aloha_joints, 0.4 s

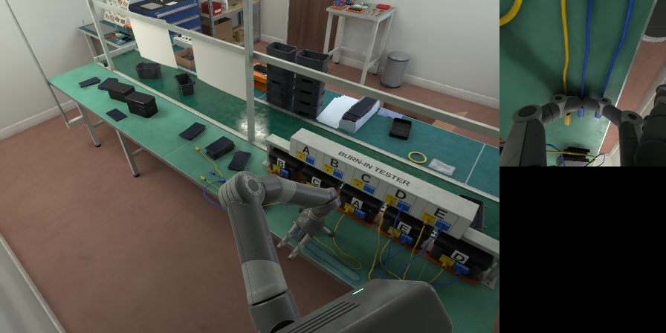R joints 27 64 -58 105 -77 -75 -11, 316 -493 756, 25 3 -97, 3 100 4, 0, tips 0 -14 158, 30 124 157, 0 8 161, -30 124 158. Torso joints 703. Base. Camera -42 220 1868, 49 -55 -68, -76 -65 -3
[0.467, 1.119, -1.005, 1.829, -1.348, -1.304, -0.187, 0.00, 0.000, -0.014, 0.158, 0.030, 0.124, 0.157, 0.000, 0.008, 0.161, -0.030, 0.124, 0.158, 0.703, 0.000, 0.000, 0.000]

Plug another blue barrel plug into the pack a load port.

[0.459, 1.098, -1.017, 1.835, -1.366, -1.315, -0.171, 0.00, 0.000, -0.011, 0.157, 0.030, 0.113, 0.166, 0.000, 0.001, 0.157, -0.030, 0.117, 0.164, 0.703, 0.000, 0.000, 0.000]
